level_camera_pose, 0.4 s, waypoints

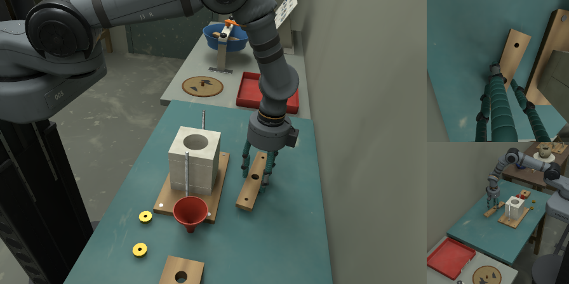R 156 595 578, 0 100 0, -78 0 -62, 62. Base. Camera 628, 3 63 77, 100 -5 0
R539649395500600500422500438062 B500500500

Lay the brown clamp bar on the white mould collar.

R522613395500600500427500432052
